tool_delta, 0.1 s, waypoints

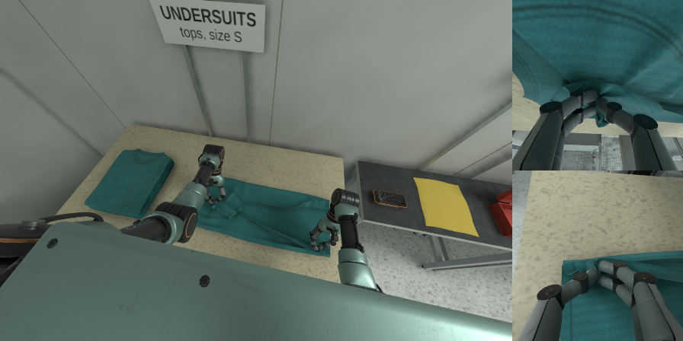R 253 782 136, -24 83 -50, -96 -13 24, 0, tips 0 -8 142, 12 10 145, -12 9 145. L -192 774 329, -10 86 -50, 98 0 -20, 0, tips 0 7 142, 12 -9 145, -12 -9 145. Base. Head 12 57. Camera 817, 0 84 54, 100 0 0

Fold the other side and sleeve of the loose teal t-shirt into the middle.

R499500500500500500499t500521487i500482491m500482492 L503500501500498500500t500480488i500517491m500518491 B499500500 E498500
